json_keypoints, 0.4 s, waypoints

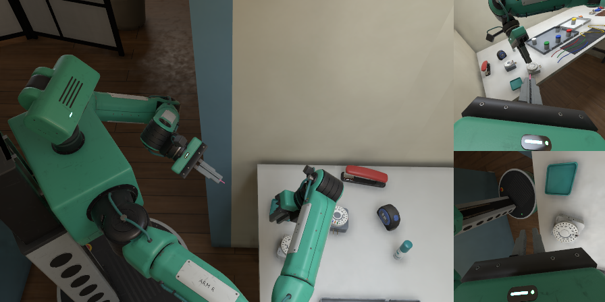R 444 -377 138, -40 29 -87, 72 -48 -50, 14. L 353 -211 222, 41 -81 -41, -89 -27 -36, 1. Camera 32 -734 1214, 33 48 -82, 82 -57 -1
{"right": {"points": [491.9, -412.5, 242.3, 431.5, -368.9, 146.7, 456.0, -385.4, 129.8]}, "left": {"points": [303.7, -113.7, 271.1, 343.3, -214.2, 217.7, 362.5, -208.5, 225.5]}}

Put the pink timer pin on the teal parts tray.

{"right": {"points": [483.3, -411.8, 250.2, 413.4, -351.2, 171.8, 438.6, -359.5, 150.4]}, "left": {"points": [303.8, -113.8, 271.1, 343.9, -214.1, 217.9, 362.0, -208.7, 225.3]}}
